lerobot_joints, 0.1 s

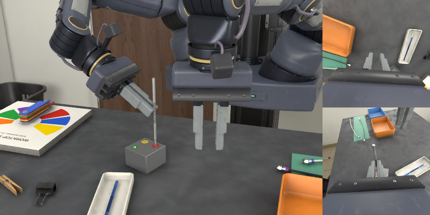R joints 27 64 50 73 -10 55 -83, 585 -32 121, 0 82 -57, 100 0 0, 5. L joints -8 75 14 12 -33 96 -147, 695 138 138, 0 0 -100, 40 -92 0, 20. Torso joints 482. Camera 1200 328 411, -82 -44 -38, -47 88 -2
{"right_j1.pos": 26.8, "right_j2.pos": 63.6, "right_j3.pos": 50.4, "right_j4.pos": 73.0, "right_j5.pos": -10.5, "right_j6.pos": 54.7, "right_j7.pos": -83.0, "right_grip.pos": 4, "left_j1.pos": -7.9, "left_j2.pos": 75.4, "left_j3.pos": 13.6, "left_j4.pos": 12.1, "left_j5.pos": -32.9, "left_j6.pos": 95.9, "left_j7.pos": -147.2, "left_grip.pos": 18, "t1.pos": 482.4}

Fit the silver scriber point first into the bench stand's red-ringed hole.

{"right_j1.pos": 27.1, "right_j2.pos": 65.0, "right_j3.pos": 50.0, "right_j4.pos": 73.0, "right_j5.pos": -10.9, "right_j6.pos": 53.7, "right_j7.pos": -84.0, "right_grip.pos": 0, "left_j1.pos": -7.9, "left_j2.pos": 75.4, "left_j3.pos": 13.6, "left_j4.pos": 12.1, "left_j5.pos": -32.9, "left_j6.pos": 95.9, "left_j7.pos": -147.2, "left_grip.pos": 18, "t1.pos": 482.4}
